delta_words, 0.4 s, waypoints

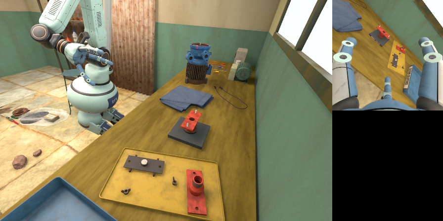R -271 219 653, 90 40 -18, -15 -11 -98, 142, tips 0 -82 147, 71 41 147, -71 41 147. Base. Camera 526, 2 55 83, 100 -4 0

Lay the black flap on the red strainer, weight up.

R right 1 near 1 tipaway 0 B532438465
